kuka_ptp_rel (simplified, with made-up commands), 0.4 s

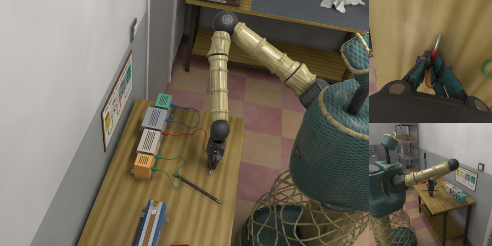R joints 118 38 43 133 -93 -54 18, 514 -137 18, 0 0 -100, 93 -36 0, 13. Torso joints 608. Camera 930 1011 1518, -15 -68 -72, -99 13 8

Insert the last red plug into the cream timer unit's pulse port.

PTP_REL {A1 3.92, A2 2.16, A3 1.56, A4 -0.43, A5 5.91, A6 -2.74, A7 3.34}
GRIP(0.0)
